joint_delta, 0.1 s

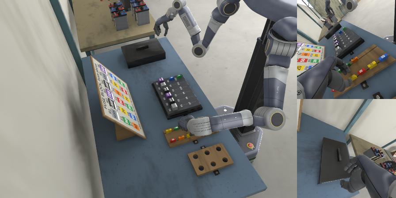R joints 19 27 29 117 -3 -105 -17, 383 -450 167, 0 1 -100, 83 -56 0, 30, tips 15 25 124, 21 69 125, 4 69 125, -12 70 122, -28 72 109. L joints 52 52 -61 68 81 -94 -83, 491 261 64, 1 0 -100, -1 100 0, 17, tips 15 -31 124, 23 -63 125, 7 -63 125, -10 -40 66, -22 -39 60. Torso joints 590. Base. Camera 785 795 993, -13 -65 -75, -95 29 -8

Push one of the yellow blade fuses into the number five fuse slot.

R500500500500500500500501t500500500i500500500m500500500r500500500l500500500 L501493497495495505492500t500500500i500500500m500500500r500500500l500500499 B500500500
